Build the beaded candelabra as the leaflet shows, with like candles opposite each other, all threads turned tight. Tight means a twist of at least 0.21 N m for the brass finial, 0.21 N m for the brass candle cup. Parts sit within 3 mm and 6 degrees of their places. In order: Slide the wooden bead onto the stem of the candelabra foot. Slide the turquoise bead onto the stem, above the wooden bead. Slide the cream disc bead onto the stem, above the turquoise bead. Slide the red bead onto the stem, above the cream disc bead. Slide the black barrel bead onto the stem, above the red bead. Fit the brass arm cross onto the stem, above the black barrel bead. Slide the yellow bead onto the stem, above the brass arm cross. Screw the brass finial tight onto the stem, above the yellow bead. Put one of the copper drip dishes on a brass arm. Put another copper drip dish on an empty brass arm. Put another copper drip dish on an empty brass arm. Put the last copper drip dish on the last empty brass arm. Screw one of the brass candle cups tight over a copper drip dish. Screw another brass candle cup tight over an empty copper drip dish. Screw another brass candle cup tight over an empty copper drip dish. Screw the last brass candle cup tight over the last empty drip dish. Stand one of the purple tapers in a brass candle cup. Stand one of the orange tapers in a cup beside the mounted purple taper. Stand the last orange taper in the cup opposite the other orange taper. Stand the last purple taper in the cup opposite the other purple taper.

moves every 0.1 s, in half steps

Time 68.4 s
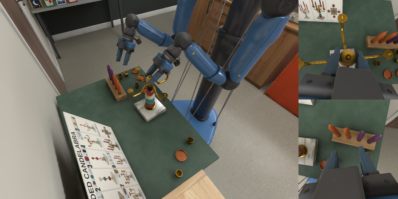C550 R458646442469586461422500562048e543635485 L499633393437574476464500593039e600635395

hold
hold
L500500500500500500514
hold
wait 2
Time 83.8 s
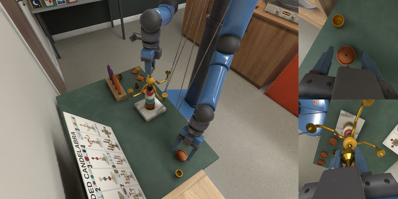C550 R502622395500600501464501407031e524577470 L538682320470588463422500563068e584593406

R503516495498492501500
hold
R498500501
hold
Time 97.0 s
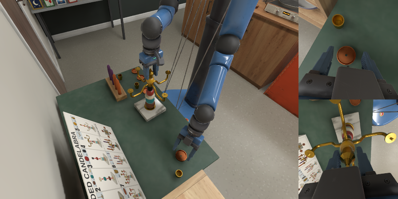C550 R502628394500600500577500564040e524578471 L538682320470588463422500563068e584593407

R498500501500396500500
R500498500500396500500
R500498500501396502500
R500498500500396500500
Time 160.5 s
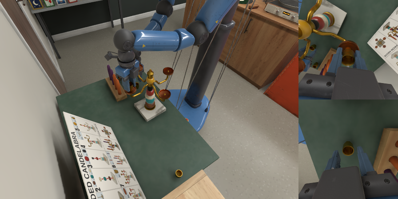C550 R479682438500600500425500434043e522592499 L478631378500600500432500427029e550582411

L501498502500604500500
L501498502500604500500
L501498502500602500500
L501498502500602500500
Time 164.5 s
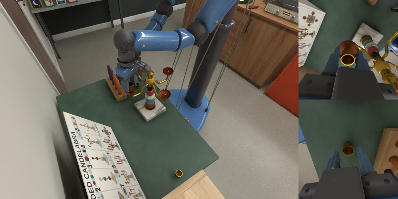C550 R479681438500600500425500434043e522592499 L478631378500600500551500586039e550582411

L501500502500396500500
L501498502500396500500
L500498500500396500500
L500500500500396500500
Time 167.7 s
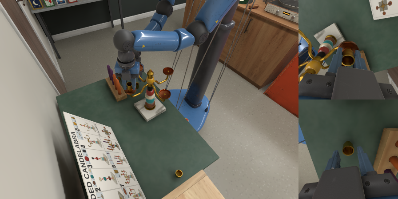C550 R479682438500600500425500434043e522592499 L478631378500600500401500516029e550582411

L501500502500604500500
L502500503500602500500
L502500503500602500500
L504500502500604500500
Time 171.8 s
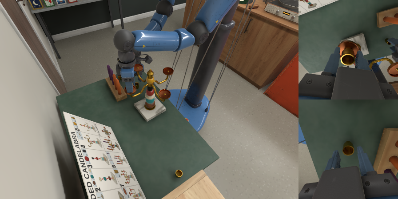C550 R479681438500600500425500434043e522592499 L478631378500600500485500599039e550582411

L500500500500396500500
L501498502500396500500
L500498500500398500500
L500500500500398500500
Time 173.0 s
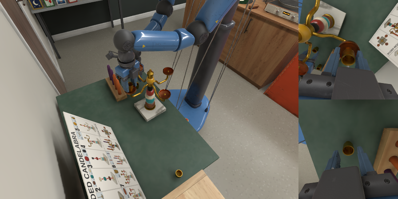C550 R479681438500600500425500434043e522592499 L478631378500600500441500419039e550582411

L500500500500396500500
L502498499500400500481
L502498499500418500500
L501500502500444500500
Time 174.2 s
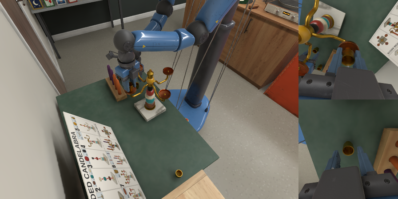C550 R479682438500600500425500434043e522592499 L478631378500600500425500434029e550582411

L501500502500604500500
L501500502500604500500
L501500502500604500500
L501500502500604500500
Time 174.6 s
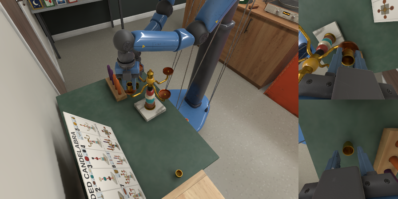C550 R479682438500600500425500434043e522592499 L478631378500600500400500506029e550582411

L502500503500604500500
L502500503500602500500
L502500503500602500500
L502500503500604500500
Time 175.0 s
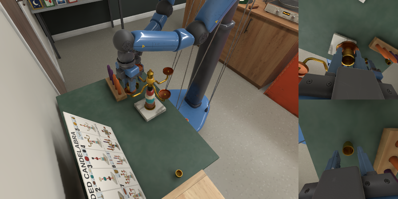C550 R479682438500600500425500434043e522592499 L478631378500600500434500575029e550582411

L504500502500604500500
L504500502500604500500
L504500502500604500500
L504500502500602500500
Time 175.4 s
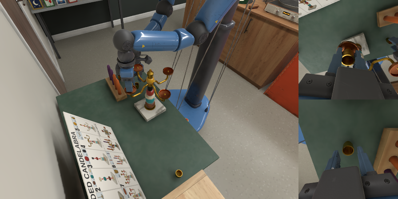C550 R479682438500600500425500434043e522592499 L478631378500600500507500600029e550582411

L503500500500602500500
L503500500500604500500
L503500500500604500500
L503500500500604500500
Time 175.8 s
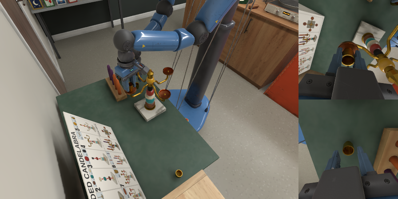C550 R479682438500600500425500434043e522592499 L478631378500600500576500565029e550582411

L503500500500604500500
L503500500500602500500
L502500499500602500500
L502500499500604500500
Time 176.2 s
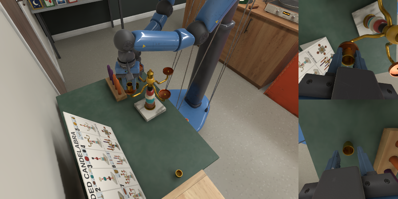C550 R479682438500600500425500434043e522592499 L478631378500600500600500493029e550583412

L502500499500604500500
L502500499500600500500
L502500499500584500500
L502500499500562500500
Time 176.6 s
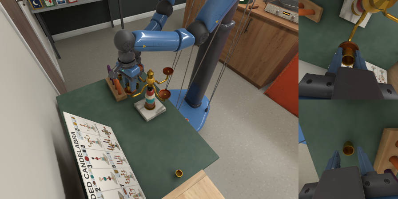C550 R479682438500600500425500434043e522592499 L478631378500600500570500428029e550583411

L500500500500532500500
L500500500500510500500
hold
hold
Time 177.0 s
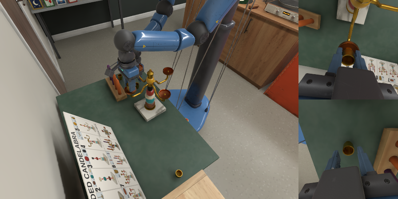C550 R479681438500600500425500434043e522592499 L478631378500600500558500419029e550583411

L500500500500480500510
L500500500500456500500
L500500500500430500500
L500500500500408500500
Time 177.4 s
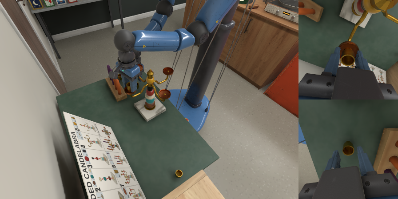C550 R479681438500600500425500434043e522592499 L478631378500600500581500441039e550583411

L500500500500400500500
L500500500500398500500
L500498500500396500500
L500498500500396500500
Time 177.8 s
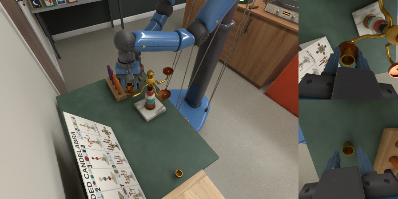C550 R479681438500600500425500434043e522592499 L478631378500600500599500514039e550583411

L501500502500396500500
L501500502500396500500
L500498500500396500500
L500498500502398499500
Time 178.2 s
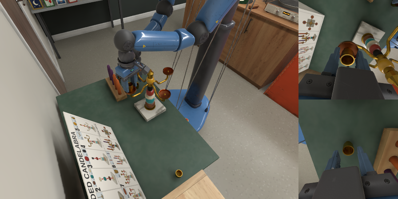C550 R479681438500600500425500434043e522592499 L478631378500600500559501581039e550583412

L500500500502398499500
L500500500500396500500
L500500500498396501500
L501500502500396500500
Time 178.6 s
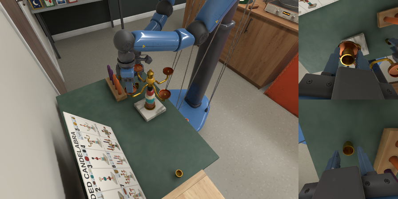C550 R479682438500600500425500434043e522592499 L478631378500600500485500599039e550582411

L501498502500396500500
L502498499500398500500
L500500500500398500500
L500500500500396500500
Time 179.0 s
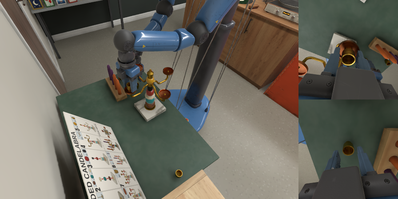C550 R479681438500600500425500434043e522592499 L478631378500600500419500559039e550582411

L500500500500396500500
L500498500500396500500
L500498500500396500500
L500500500498398501500
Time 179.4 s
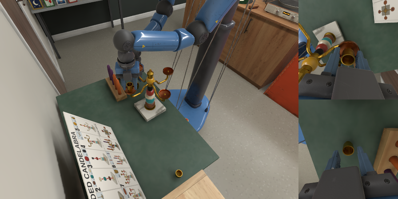C550 R479681438500600500425500434043e522592499 L478631378501600500401501484039e550582411

L500500500498398501500
L501500502500396500500
L501498502501396502500
L500498500500396500500
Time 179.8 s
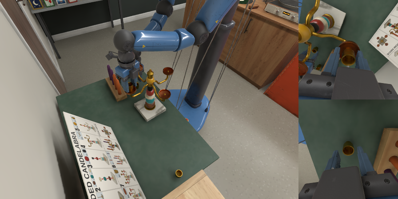C550 R479682438500600500425500434043e522592499 L478631378500600500442500419039e550583411

L500500500500396500500
L500500500500400500480
L502500499500418500500
L500498500500444500500
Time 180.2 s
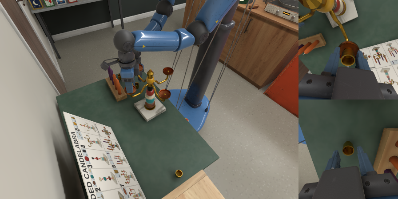C550 R479682438500600500425500434043e522592499 L478631378500600500510500400039e550582411

L500500500500486500500
L500500500500530500500
L500500500500568500500
L500500500500594500500
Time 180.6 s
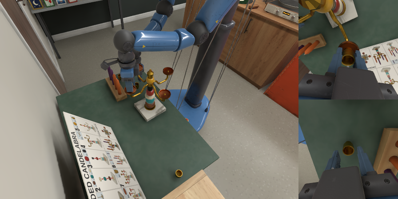C550 R479681438500600500425500434043e522592499 L478631378500600500494500400029e550582411

L501500502500606500500
L501500502500608500500
L501500502500606500500
L501500502500606500500
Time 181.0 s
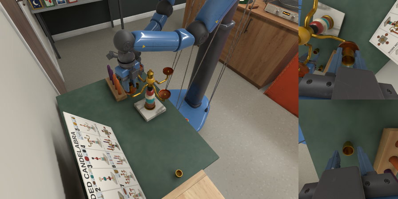C550 R479682438500600500425500434043e522592499 L478631378500600500424500435029e550582411

L501500502500606500500
L501500502500606500500
L501500502500606500500
L501500502500606500500
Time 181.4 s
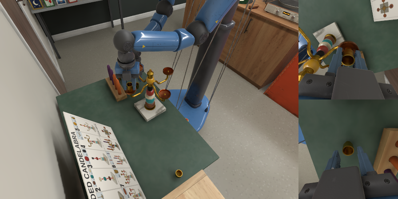C550 R479682438500600500425500434043e522592499 L478631378500600500401500510029e550582411

L501500502500608500500
L501500502500608500500
L501500502500606500500
L502500503500606500500
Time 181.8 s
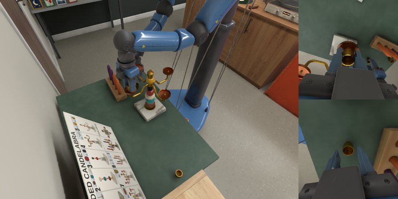C550 R479682438500600500425500434043e522592499 L478631378500600500439500579029e550582411

L504500502500606500500
L503500500500606500500
L503500500500606500500
L503500500500606500500
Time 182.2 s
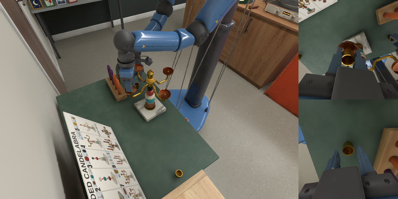C550 R479682438500600500425500434043e522592499 L478631378500600500515500599029e550582411

L503500500500608500500
L503500500500608500500
L501500502500608500500
L501500502500608500500
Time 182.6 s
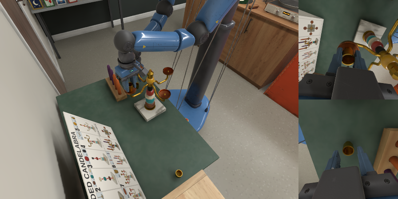C550 R479682438500600500425500434043e522592499 L478632378500600500582500558030e550582411

L501500502499610498500
L502500503499606498500
L502500503500586500500
L502500503500564500500
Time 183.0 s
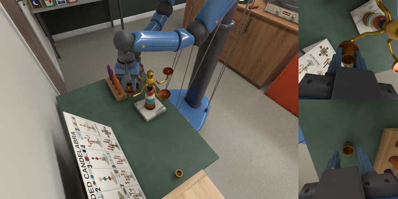C550 R479682438500600500425500434043e522592499 L478632378500600500599500487030e550582411

L502500503500536500500
hold
hold
L503500500500502500514
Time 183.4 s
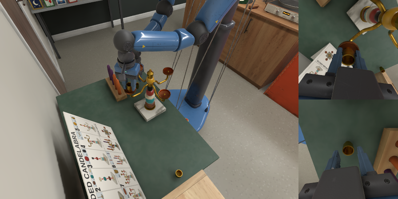C550 R479682438500600500425500434043e522592499 L478632378500600500596500472029e550582411

hold
hold
hold
hold
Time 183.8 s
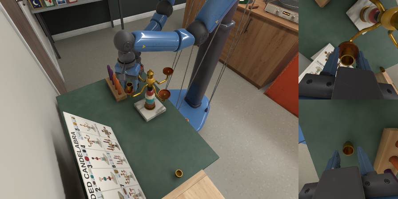C550 R479682438500600500425500434043e522592499 L478632378500600500596500471043e550583412

hold
L500498500
hold
hold
R500510500 L500500500500476500500
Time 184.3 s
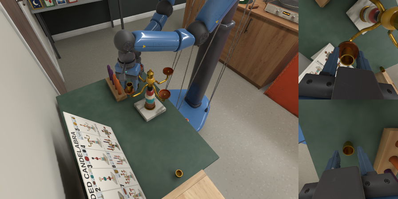C550 R479682438500600500425500434043e522592499 L478632378500600500596500474043e550583412

R501520502 L500500500500450500500
R503530500 L500498500500424500500
R502536499498502501500 L500498500500404500500
R500530500 L500500500500394500500
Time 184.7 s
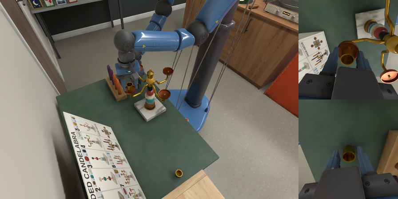C550 R480689438500600500424500435043e520590496 L478632378500600500594500535043e550582411

R500518500500500500479 L500500500500392500500
R500508500 L500500500500392500500
R500502500 L501498502500392500500
L501498502500392500500
